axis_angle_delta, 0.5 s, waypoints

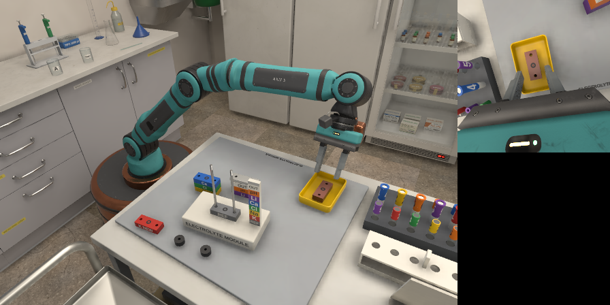R 998 296 77, 18 -43 -88, -92 -39 0, 44. Camera 1478 -254 649, -72 38 -58, 50 86 -7

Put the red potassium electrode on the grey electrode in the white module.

position: -4.4 -8.0 4.2; rotation: 0.19 -0.01 -0.98 42.7
